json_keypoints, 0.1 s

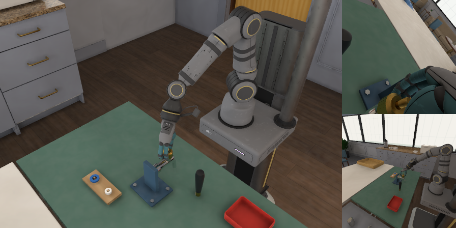R 444 -10 126, -1 0 -100, 93 38 -1, 28, tips 13 18 104, 20 60 105, 5 59 105. Base. Camera 943 516 899, -54 -55 -64, -72 70 0
{"arm": {"points": [444.9, -10.2, 245.6, 421.7, -19.4, 125.7, 466.5, -1.2, 125.4], "thumb": [12.6, 18.3, 104.2], "index": [20.1, 59.7, 104.9], "middle": [5.3, 58.9, 104.8]}, "base": [0.0, 0.0, 0.000]}

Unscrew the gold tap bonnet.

{"arm": {"points": [444.1, -9.6, 246.4, 434.5, -22.6, 126.4, 454.5, 3.8, 126.5], "thumb": [12.2, 28.0, 102.2], "index": [19.6, 55.0, 103.9], "middle": [5.3, 53.3, 102.9]}, "base": [0.0, -0.2, 0.000]}
